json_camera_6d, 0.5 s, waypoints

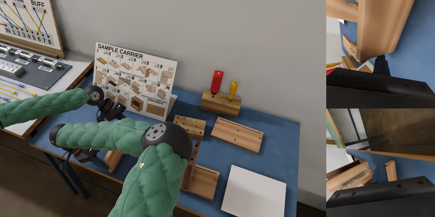R -230 235 936, 67 65 35, -65 28 71, 0. L -152 73 1074, 68 62 39, -66 28 70, 0. Base. Camera 931, 0 -65 -76
{"right": {"position": [-0.230, 0.235, 0.936], "rotation": [-0.360, 0.704, -0.612, -0.649, 0.283, 0.706], "gripper": 0.000}, "left": {"position": [-0.152, 0.073, 1.074], "rotation": [-0.324, 0.734, -0.597, -0.657, 0.279, 0.700], "gripper": 0.000}, "base": [0.000, 0.000, 0.000]}

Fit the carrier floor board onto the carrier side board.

{"right": {"position": [-0.230, 0.243, 0.933], "rotation": [-0.350, 0.716, -0.605, -0.651, 0.278, 0.706], "gripper": 0.000}, "left": {"position": [-0.147, 0.072, 1.079], "rotation": [-0.345, 0.715, -0.608, -0.658, 0.277, 0.700], "gripper": 0.000}, "base": [0.000, 0.000, 0.000]}
